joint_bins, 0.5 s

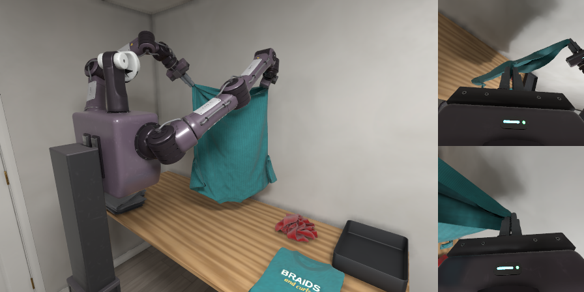R joints 123 23 -95 29 -51 28 -159, 797 -225 804, 80 46 -37, 50 -20 84, 2. L joints 158 29 -100 93 -77 24 8, 497 54 809, 71 -21 -67, 23 -83 50, 5. Torso joints 914. Base. Camera -390 -769 779, 78 57 -24, 59 -81 0

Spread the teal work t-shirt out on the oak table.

128 132 130 132 127 126 128 2 129 127 129 128 127 128 129 16 128 150 148 180
